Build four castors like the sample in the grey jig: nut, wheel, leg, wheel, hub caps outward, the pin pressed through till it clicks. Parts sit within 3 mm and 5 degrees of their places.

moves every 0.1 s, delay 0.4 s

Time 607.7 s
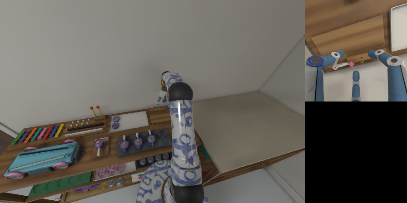C542 R524647406500600499417501555062t500461647i534520647m466520647e525562326

hold
hold
hold
hold
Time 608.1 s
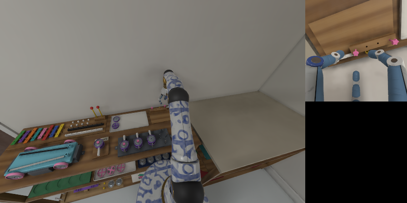C542 R528650417500600499418501557062t500461647i534520647m466520647e527575337

R500505500t500503500i497498500m503498500
R500510500t500505500i495497500m505497500
R499511499t500505500i495497500
R499511499t500505500i495497500m505497500
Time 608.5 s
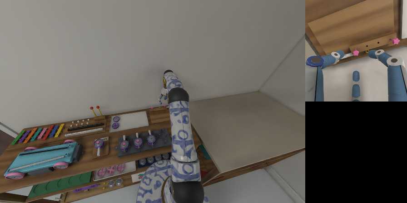C542 R528650417500600500418500557062t500461647i534520647m466520647e528576337

R500510499t500505500i495497500m505497500
R500509500t500505500i495497500m505497500
R500508500t500505500i495497500m505497500
R500507500t500505500i495497500m505497500
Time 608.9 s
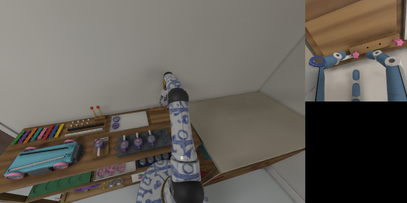C542 R528654417500600500418500557052t500466647i530517647m470517647e527576337

R500507500t500505500i495497500m505497500
R500506500t500505500i495497500m505497500
R500504500t500505500i495497500m505497500
R500503500t500505500i495497500m505497500
